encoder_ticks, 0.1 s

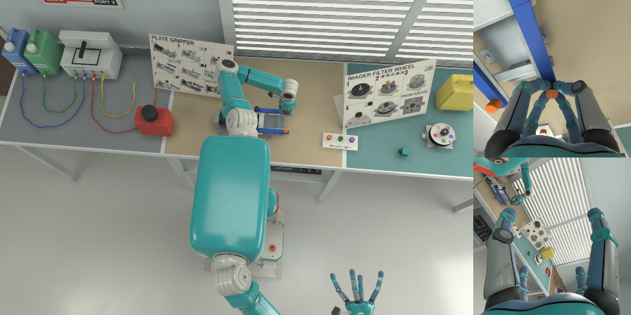R joints 40 42 9 97 128 -89 28, 418 -234 532, -10 99 -7, 92 12 37, 126, tips 0 -73 123, 72 0 123, 0 72 123, -72 0 123. L joints -36 64 9 115 -120 75 126, 186 543 77, 1 1 -100, -46 89 0, 11, tips 0 11 122, 12 0 122, 0 -13 122, -13 0 122. Torso joints 617. Base. Camera 129 -315 1814, -9 32 -94, 99 10 -6
2508,2526,2150,3149,3509,1036,2369,126,0,-73,123,72,0,123,0,72,123,-72,0,123,1643,2771,2154,3356,688,2904,3477,11,0,11,122,12,0,122,0,-13,122,-13,0,122,617,0,0,2048

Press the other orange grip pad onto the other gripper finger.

2512,2525,2146,3147,3507,1038,2370,126,0,-73,123,72,0,123,0,72,123,-72,0,123,1654,2762,2136,3337,679,2894,3468,0,0,-9,109,-16,0,102,-1,16,101,15,0,101,616,0,0,2048
